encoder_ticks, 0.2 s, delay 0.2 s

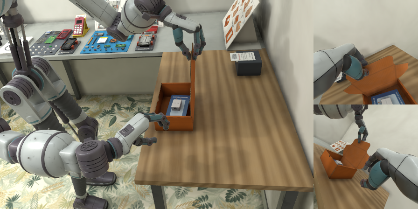R joints 1 19 18 103 98 -60 -76, 554 -305 873, 50 50 -71, 50 50 71, 39, tips 21 28 153, 30 87 155, 6 88 155. L joints 44 17 -41 115 9 -87 50, 667 -44 1020, 16 -18 -97, -99 1 -16, 0, tips 21 -49 152, 30 -66 154, 5 -66 153. Torso joints 551. Base. Camera 718 -963 1531, -18 76 -62, 98 13 -11
2054,2267,2257,3221,3157,1367,1186,39,21,28,153,30,87,155,6,88,155,2543,2238,1577,3357,2150,1055,2617,0,21,-49,152,30,-66,154,5,-66,153,551,0,0,2048

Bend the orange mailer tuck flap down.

2055,2267,2256,3220,3157,1367,1186,40,22,27,153,30,88,155,6,88,155,2432,2294,1511,3457,1900,1212,2687,0,25,-81,137,29,-43,144,6,-57,149,551,0,0,2048
